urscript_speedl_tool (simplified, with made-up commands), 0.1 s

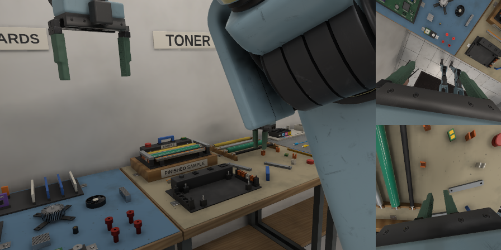R 276 319 1037, 0 100 0, 74 0 -67, 26. L -166 -3 500, 0 100 0, 69 0 73, 110. Base. Camera 384, -1 21 98, 100 5 0

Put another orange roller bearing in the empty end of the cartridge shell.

right: speedl(in_tool([0.172, -0.083, 0.039, -0.03, 0.03, 0.86]), a=5)
right: rq_move(194)
left: speedl(in_tool([0.000, 0.000, 0.000, 0.00, 0.00, 0.00]), a=5)
left: rq_move(0)
set_base([0.000, 0.000, 0.00])
